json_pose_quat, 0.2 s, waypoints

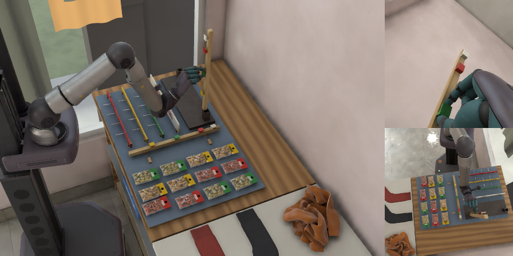R 686 189 300, 97 26 0, 0 0 100, 7, tips 17 32 124, 16 63 125, 6 45 63, -10 43 56, -22 42 51. Base. Camera 360 -1272 1501, 14 69 -72, 98 -18 1
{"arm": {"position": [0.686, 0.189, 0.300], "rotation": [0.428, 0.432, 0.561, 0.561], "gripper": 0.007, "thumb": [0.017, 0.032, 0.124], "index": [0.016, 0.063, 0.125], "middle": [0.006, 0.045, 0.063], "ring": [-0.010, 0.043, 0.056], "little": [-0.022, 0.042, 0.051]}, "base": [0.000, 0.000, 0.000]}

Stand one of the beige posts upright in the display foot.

{"arm": {"position": [0.686, 0.189, 0.292], "rotation": [0.429, 0.433, 0.561, 0.560], "gripper": 0.000, "thumb": [0.018, 0.048, 0.119], "index": [0.018, 0.047, 0.120], "middle": [0.006, 0.045, 0.062], "ring": [-0.011, 0.042, 0.056], "little": [-0.022, 0.041, 0.051]}, "base": [0.000, -0.001, 0.000]}
